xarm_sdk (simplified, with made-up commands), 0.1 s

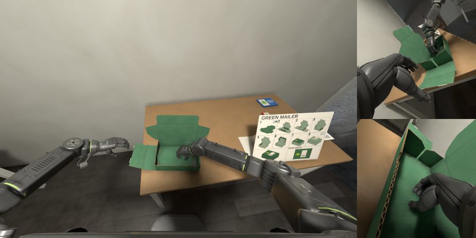R 451 -26 16, -2 -5 -100, 42 91 -5, 23, tips 12 22 104, 18 58 105, 3 57 105, -10 57 102, -24 58 92. L 441 302 128, 15 -40 -90, -37 82 -43, 70, tips 13 8 104, 18 -75 105, 3 -74 105, -10 -74 102, -23 -78 90. Base. Head 0 47. Camera 129 1 710, 68 0 -73, 0 -100 0
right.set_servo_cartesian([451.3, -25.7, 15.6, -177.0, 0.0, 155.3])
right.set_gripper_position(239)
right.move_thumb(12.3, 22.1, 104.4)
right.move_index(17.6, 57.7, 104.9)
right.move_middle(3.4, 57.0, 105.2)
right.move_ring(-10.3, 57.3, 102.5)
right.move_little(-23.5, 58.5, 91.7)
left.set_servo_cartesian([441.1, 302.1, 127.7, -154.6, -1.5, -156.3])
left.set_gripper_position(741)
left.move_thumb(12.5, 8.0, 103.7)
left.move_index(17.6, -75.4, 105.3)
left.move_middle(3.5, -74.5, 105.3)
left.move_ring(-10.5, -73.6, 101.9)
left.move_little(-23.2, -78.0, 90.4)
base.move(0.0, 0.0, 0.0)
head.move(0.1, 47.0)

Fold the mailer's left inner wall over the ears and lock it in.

right.set_servo_cartesian([450.2, -26.9, 5.1, -175.9, -0.3, 155.3])
right.set_gripper_position(345)
right.move_thumb(12.5, 22.8, 104.1)
right.move_index(17.8, 73.4, 106.2)
right.move_middle(3.3, 62.8, 108.0)
right.move_ring(-10.3, 57.6, 102.5)
right.move_little(-24.3, 58.3, 91.8)
left.set_servo_cartesian([442.9, 326.3, 104.9, -155.2, -0.2, -156.8])
left.set_gripper_position(622)
left.move_thumb(12.5, -1.6, 104.1)
left.move_index(17.6, -70.9, 105.1)
left.move_middle(3.4, -71.0, 105.3)
left.move_ring(-10.5, -71.1, 101.9)
left.move_little(-23.1, -72.4, 91.3)
base.move(0.0, 0.1, 0.0)
